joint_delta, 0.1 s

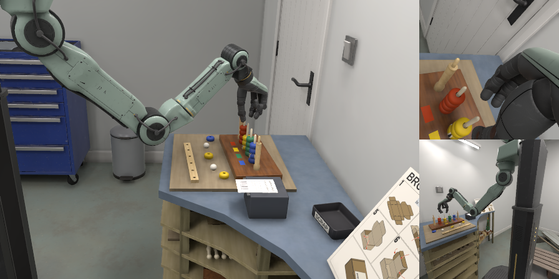R joints -20 38 93 12 -96 -15, 691 291 992, 0 0 -100, 76 65 0, 41, tips 19 26 148, 31 86 150, 8 87 150, -13 49 79. Torso joints 607. Base. Camera 391 -1043 1474, 11 91 -39, 99 -10 4

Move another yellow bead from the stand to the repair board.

R500485490500524495501t500499500i500501500m500500500r500500500
